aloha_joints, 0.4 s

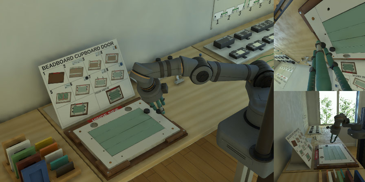R joints 43 -107 70 23 -73 140 173, 436 220 870, 12 -47 -87, -22 84 -49, 35. Torso joints 665. Base. Camera -551 1122 1906, 64 -50 -58, -62 -79 0
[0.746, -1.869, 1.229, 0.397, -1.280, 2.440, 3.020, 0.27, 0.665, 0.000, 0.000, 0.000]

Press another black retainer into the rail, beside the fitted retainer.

[0.669, -1.844, 1.317, 0.290, -1.364, 2.597, 3.030, 0.24, 0.664, 0.000, 0.000, 0.000]
